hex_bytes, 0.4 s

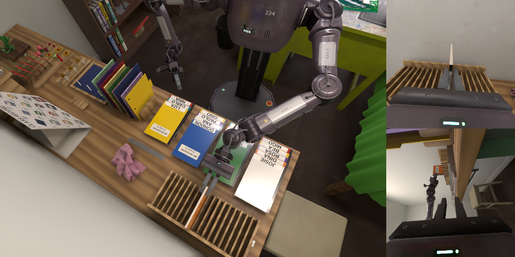R -147 930 704, 26 0 -97, 0 100 0, 20. L -15 769 124, -49 20 -85, -87 0 50, 10. Base. Camera 950, -7 90 43, 100 8 0

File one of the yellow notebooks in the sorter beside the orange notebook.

800800800800800800D298008356A77D27E17FAC76800800800
